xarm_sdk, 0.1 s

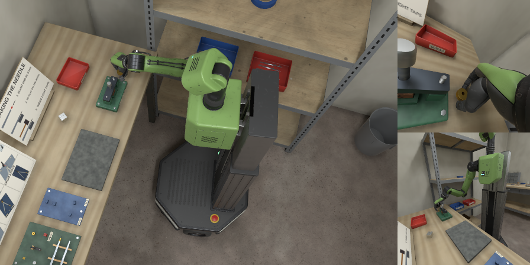R 447 -325 15, 0 -1 -100, 78 -62 1, 20, tips 14 22 124, 15 70 126, 6 45 63, -10 42 56. Base. Camera 130 606 1774, -3 -36 -93, -99 -9 7
arm.set_servo_cartesian([446.8, -325.2, 15.4, 179.5, 0.3, 51.4])
arm.set_gripper_position(180)
arm.move_thumb(14.3, 21.9, 124.3)
arm.move_index(15.4, 69.6, 125.7)
arm.move_middle(6.4, 45.0, 63.4)
arm.move_ring(-9.9, 41.9, 56.3)
base.move(0.0, 0.0, 0.0)

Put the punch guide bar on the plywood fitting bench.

arm.set_servo_cartesian([446.7, -324.3, 35.6, 179.5, 0.3, 49.9])
arm.set_gripper_position(265)
arm.move_thumb(15.4, 15.9, 124.3)
arm.move_index(15.4, 78.1, 125.7)
arm.move_middle(6.4, 43.4, 70.8)
arm.move_ring(-9.9, 40.8, 61.6)
base.move(0.1, 0.0, 0.0)
